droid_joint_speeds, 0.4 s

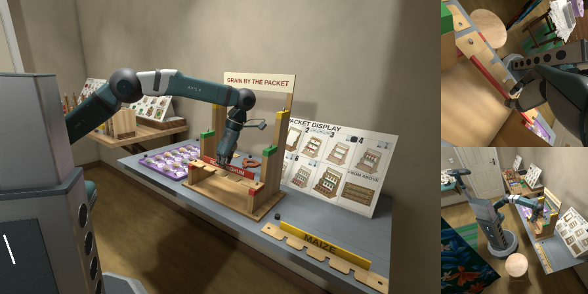R joints 94 42 59 98 133, 39 -565 134, 43 -15 -89, -54 75 -38, 4, tips 15 32 125, 16 61 126, 6 42 71. Torso joints 413. Base. Camera -646 -342 446, 91 -26 -33, -27 -96 4

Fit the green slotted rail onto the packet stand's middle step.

[-0.01, -0.05, -0.07, 0.10, -0.03, 0.91, 0.000, -0.013, 0.000, -0.002, 0.013, 0.000, 0.000, 0.003, 0.005, 0.000, 0.000, 0.000, 0.000]
